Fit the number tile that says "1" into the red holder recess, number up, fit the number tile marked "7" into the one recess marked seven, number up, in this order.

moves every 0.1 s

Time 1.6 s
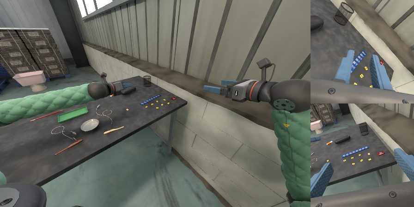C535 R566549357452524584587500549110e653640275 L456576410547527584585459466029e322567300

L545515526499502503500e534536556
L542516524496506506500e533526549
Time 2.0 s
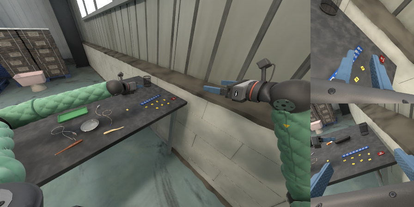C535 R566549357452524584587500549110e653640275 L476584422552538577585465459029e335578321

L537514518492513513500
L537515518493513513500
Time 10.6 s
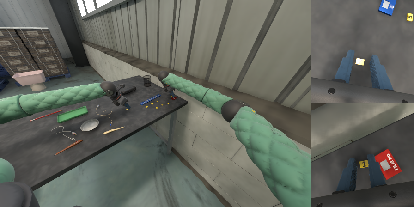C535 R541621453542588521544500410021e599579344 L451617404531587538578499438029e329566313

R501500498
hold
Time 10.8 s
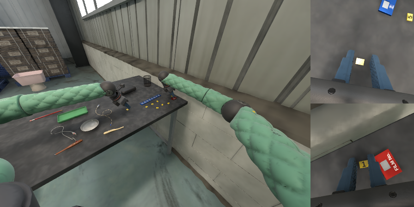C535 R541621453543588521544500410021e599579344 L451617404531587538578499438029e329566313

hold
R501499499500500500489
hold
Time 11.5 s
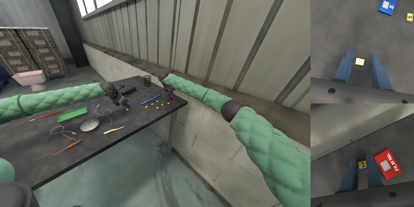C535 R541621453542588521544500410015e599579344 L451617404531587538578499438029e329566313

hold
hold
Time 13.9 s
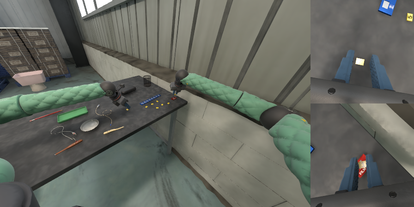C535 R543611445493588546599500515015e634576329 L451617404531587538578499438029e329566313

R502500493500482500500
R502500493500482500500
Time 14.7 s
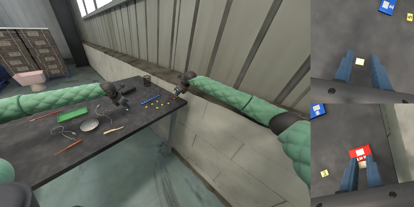C535 R544614440471588537578500563015e641580323 L450617404531587538578499438029e329566313

R501501496500489500500
R501501497500493500500
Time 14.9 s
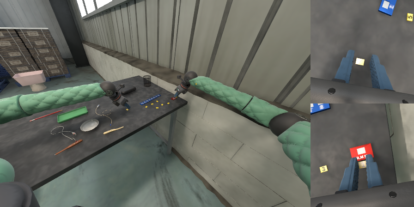C535 R544615440468588534573500569015e642581323 L450617404531587538578499438029e329566313

hold
R501499499500499501500
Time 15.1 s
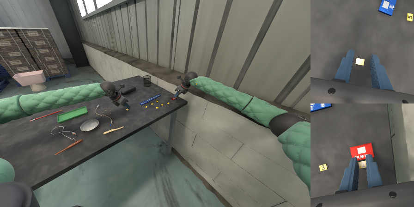C535 R544615439468588534572500570015e642581323 L450617404531587538578499438029e329566313

R501498499
R501498499500500500500
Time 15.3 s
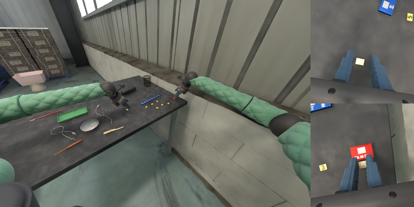C535 R544615439467588533571500570015e642581323 L450617404531587538578499438029e329566313

R500498499
R497500502498500498500
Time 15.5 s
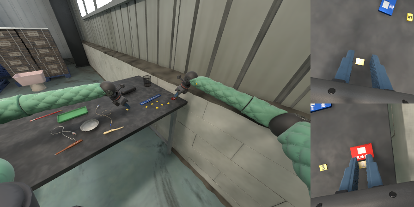C535 R544615440467588533571500570015e642581323 L450617404531587538578499438029e329566313

R494502506497500496500
R491503508496500495500
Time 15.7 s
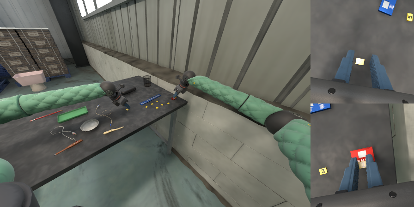C535 R542616442470590531571500570015e639580325 L450617404531587538578499438029e328566313

R491505508495500495500
R493505506496500496500
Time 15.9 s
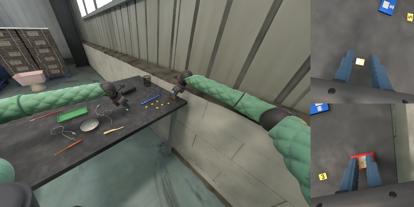C535 R541617443473592528571500570015e634578328 L450617404531587538578499438029e329566313

R497504503498500497500
R500502500499500499500
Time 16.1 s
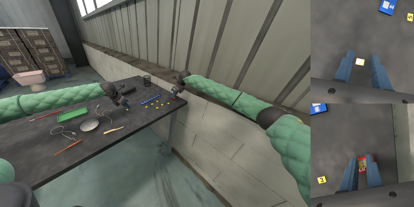C535 R540618444475593526571500570015e632578330 L451617404531587538578499438029e329566313

hold
hold
R501499499
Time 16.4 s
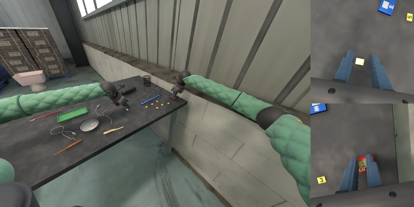C535 R540619444475593525571500570015e632578330 L450616404531587538578499438029e329566313

hold
R500499499
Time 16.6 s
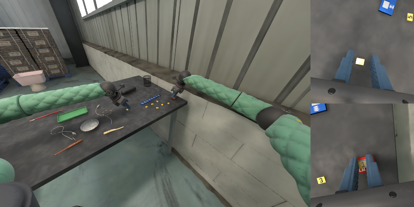C535 R540619444475593525571500570015e632578330 L450617404531587538578499438029e329566313

hold
hold
R501499499
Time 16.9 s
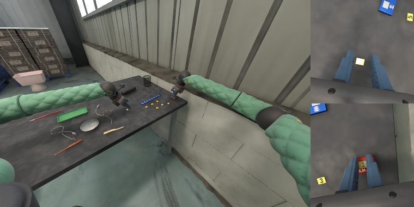C535 R540619444475593526571500570015e632578330 L451617404531587538578499438029e329566313

R500500499
R500501499
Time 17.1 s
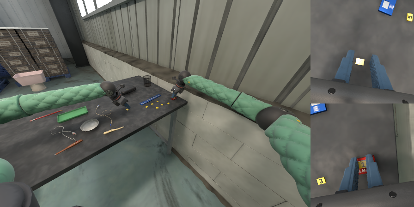C535 R540619444475593525571500570015e632578330 L451617404531587538578499438029e329566313

R500500499
R500499499
R500499499
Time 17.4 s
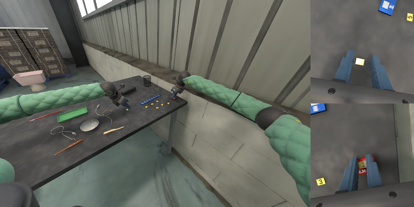C535 R540620444475593525571500570015e631578330 L451617404531587538578499438029e329566313

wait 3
R500499500
hold
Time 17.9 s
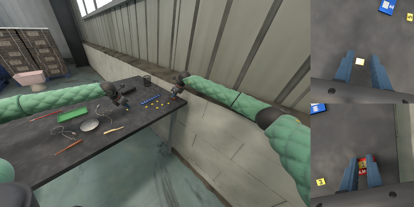C535 R540620445475593525571500570015e631579330 L451617404531587538578499438029e329566313

hold
R501499499500500500510
R501499499500500500503
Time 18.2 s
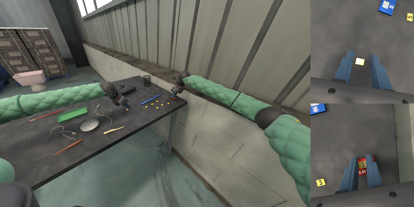C535 R540620445475593525571500570015e631578331 L451617404531587538578499438029e329566313

R500499499500500500507
R500497499
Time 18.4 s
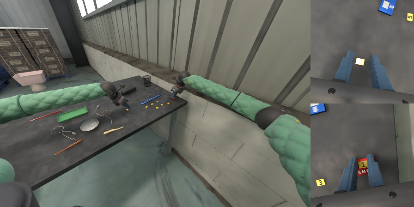C535 R540620445475593525571500570018e631578331 L451617404531587538578499438029e329566313

R500495499501500500518
R501491498
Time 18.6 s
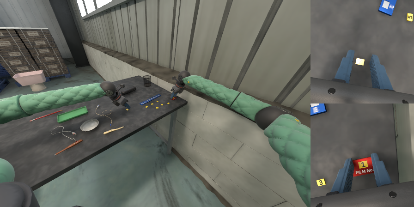C535 R539619445475593526571500570036e631578331 L451617404531587538578499438029e329566313

R501489498500500500500
R501491499
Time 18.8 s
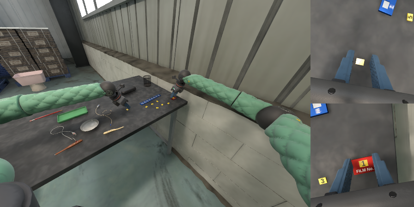C535 R540617444475593526571500570036e631577331 L451617404531587538578499438029e329566313

hold
hold
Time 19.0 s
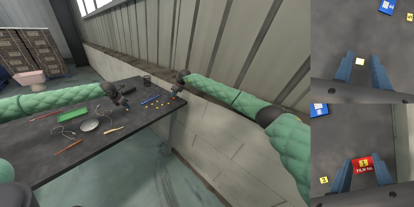C535 R540617445475593525571500570036e631577331 L451617404531587538578499438029e329566313

hold
L501504498501500501495
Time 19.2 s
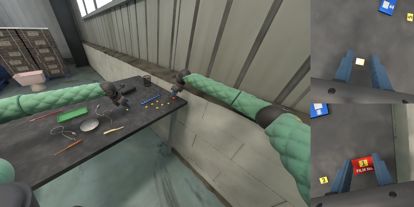C535 R540617445475593525571500570036e631577331 L451617404531587538578500438029e329566313

L500509497
L500508498
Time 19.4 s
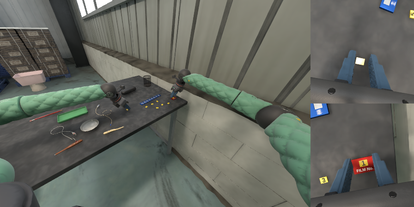C535 R540617445475593525571500570036e631577331 L450619404530587539578501438024e329567313

L500504499
L501502499
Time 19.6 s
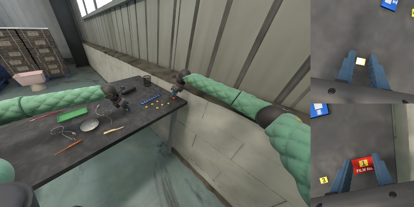C535 R540617445475593525571500570036e631577331 L450620404530587539578501438024e329567313

L501501498
hold
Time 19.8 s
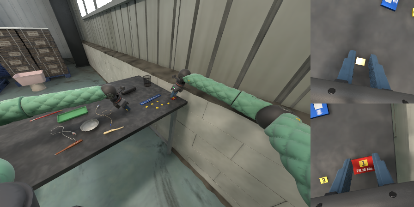C535 R540617445475593525571500570036e631577331 L451621404530587539578501438024e329567313

L500499499
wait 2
L500499499500500500485
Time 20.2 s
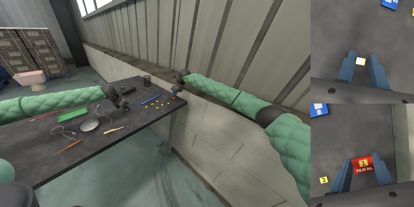C535 R540617445475593526571500570036e631577331 L450621404530587539578500438024e329567313

hold
hold
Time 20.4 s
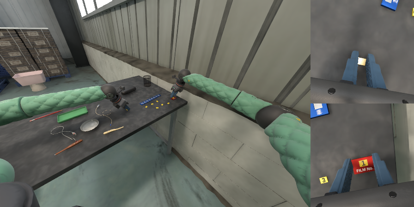C535 R540617445475593525571500570036e631577331 L450621404530587539578500438015e329567313

L501499499
L501499499
L501499499500500500493
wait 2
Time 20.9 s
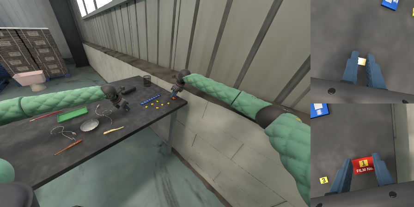C535 R540617445475593525571500570036e631577331 L450621404530587538578500438015e329567313

R503486494501504501540 L504491502500496500500
R506473487502509502540 L509484505500492500500
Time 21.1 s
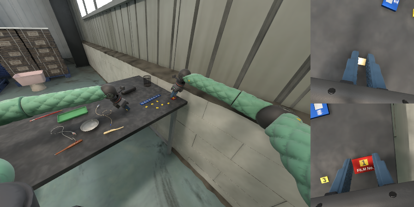C535 R540615444475593526573500568036e632576330 L451620404530587539580500440015e329567313

R513465476502512502540 L516481510500488501500
R517464465503514502540 L522482514501484501500
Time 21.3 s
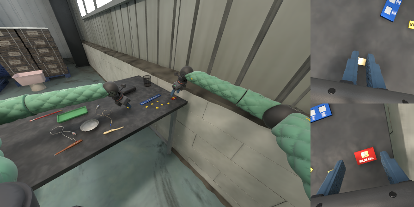C535 R542608439477592530579500562075e638574327 L454616407526587541585500447015e332568318

R521467460503515502536 L525486517501482500500
R522470457503516502500 L526489518500481500500
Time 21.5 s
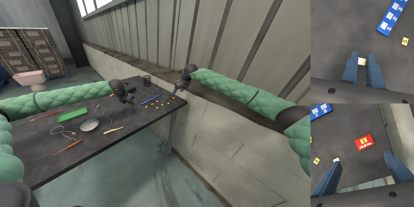C535 R546601431479591535585499552076e645571322 L459613411520587545591500459015e337569325

R522474456503516502500 L526492518500482500500e535505540
R521476455503515502500 L526493518501482500500
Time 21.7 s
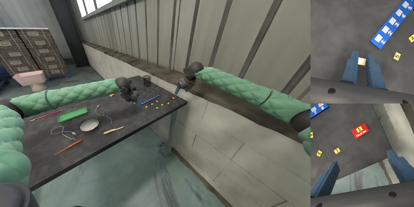C535 R551595422482590540591500542097e653569316 L464612415514587547596500472015e343570333

R522477452503515501500 L526494518501482500500
R522479454503515501500 L526495518500482501500
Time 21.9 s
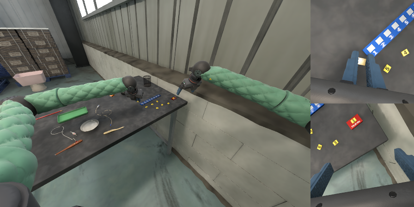C535 R554592415485589543594500534110e659568310 L468612418509587548598500482015e350571340

R521482458502514501500 L527496518500482501500
R518486464502512501500 L527497518501482500500
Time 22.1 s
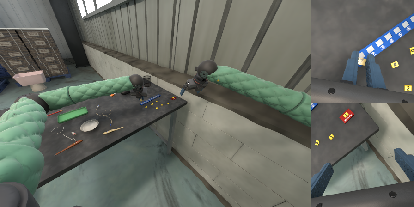C535 R559587405489588547597500523110e665566304 L474611422502587549600500495015e359572348

R513490473501509500500 L526498518501482500500
R509492480501506500500 L526498518500482500500
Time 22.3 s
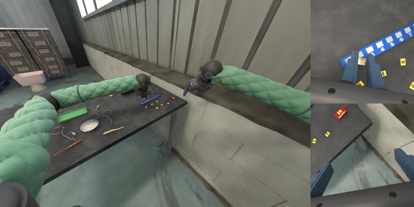C535 R563585397493587549599500513110e668566300 L481611428494587549599500512015e367574355

R505496489 L526499517500482500500
R502498495500501500500 L527500517501482500500
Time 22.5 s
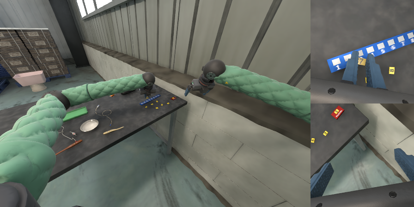C535 R564584395494586550599500511110e669565299 L486611432488587547597500526015e376575360

L527500517501482501500
L525501517500482501500
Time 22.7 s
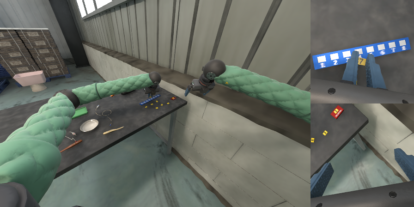C535 R564584394495586550599500511110e669565299 L490611435483587546594500535015e385576365

L526502517500482500500
L525504517501483500500e546504517
